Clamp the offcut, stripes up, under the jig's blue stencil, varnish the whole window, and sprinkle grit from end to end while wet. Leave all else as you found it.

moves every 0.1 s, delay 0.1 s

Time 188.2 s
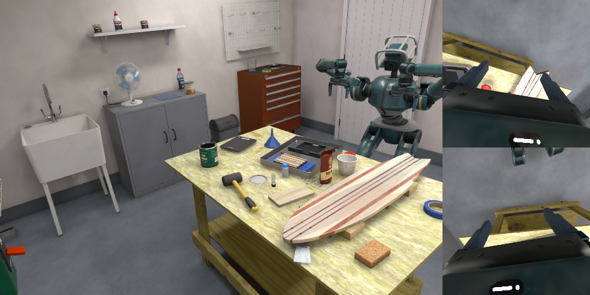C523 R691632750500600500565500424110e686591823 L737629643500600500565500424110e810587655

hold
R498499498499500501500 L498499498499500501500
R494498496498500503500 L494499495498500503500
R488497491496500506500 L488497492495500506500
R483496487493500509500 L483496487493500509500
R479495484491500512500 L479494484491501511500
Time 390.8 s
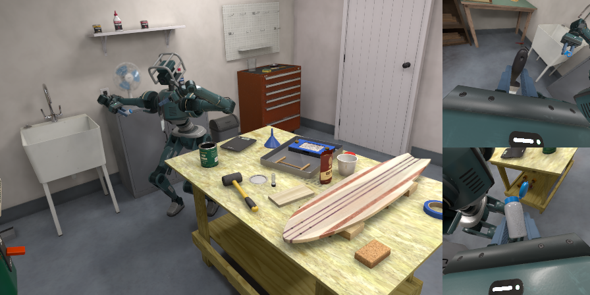C523 R315640768582554481478500402032e263634846 L395607687409541497497500600021e495627718

B563473519
B560475518
B559476517
B557476516
B555476516
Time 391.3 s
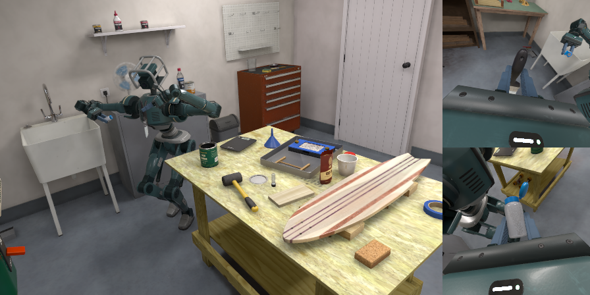C523 R292640742583554486484500401032e238634820 L377607666409541491491500600021e478627705

B552478516
B551479515
B549479514
B546480514
B544481514
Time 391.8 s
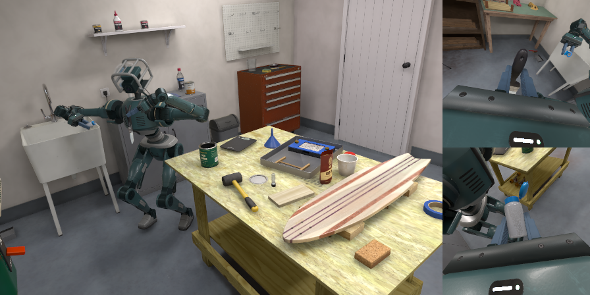C523 R272640715584554491490500401032e213634790 L361607644410541486485500599021e459627690

B541483512
B538484511
B535485510
B533486510
B530487509
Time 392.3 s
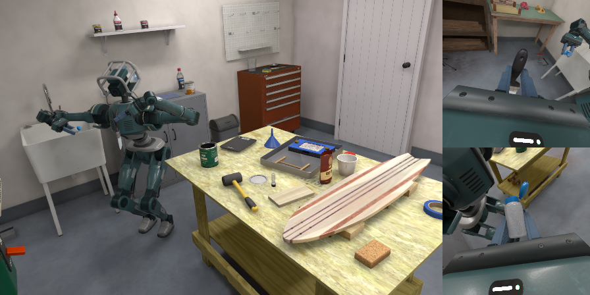C523 R257640693584554496495500400032e193634762 L350607626411541482480500598021e444627676

B527488508
B524489507
B521491506
B518493506
B515494505
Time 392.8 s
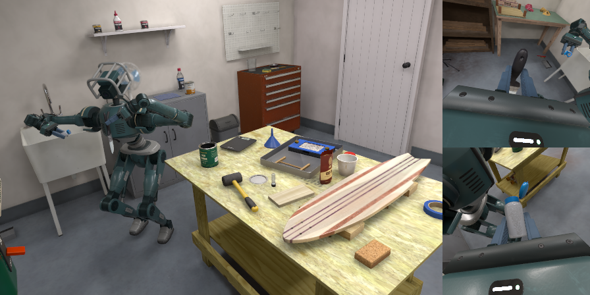C523 R249640680584554498498500400032e185634750 L343607616411541479477500597021e438627669

B511495503
B508496502
B505498501
hold
hold
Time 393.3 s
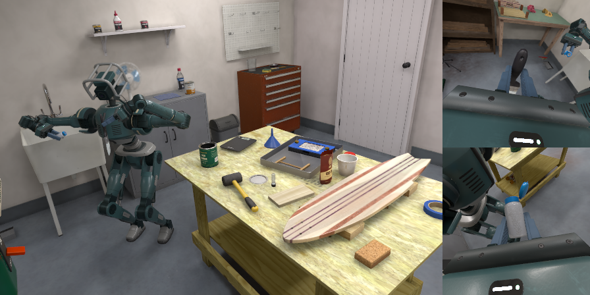C523 R246640674584554499499500400032e181634744 L341607612412541478476500597021e434627666

hold
hold
hold
B501499501
B502498505
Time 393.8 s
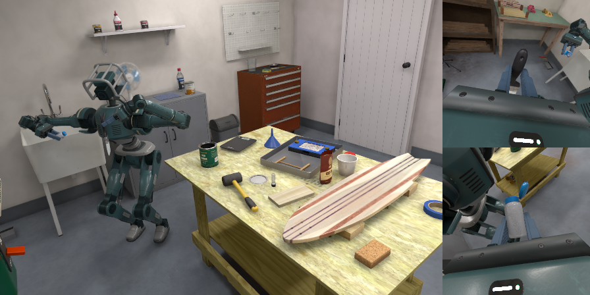C523 R246640675584554499499500400032e181634744 L341607612412541478476500597021e434627666

B504496510
B506493515
B509490520
B511488525
B513487530
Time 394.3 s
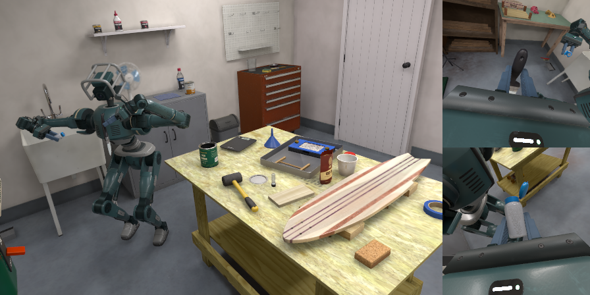C523 R245640670584554503503500400032e177634736 L343607611413541474472500596021e434627669

B514485535
B516483539
B519480544
B521479547
B522477552
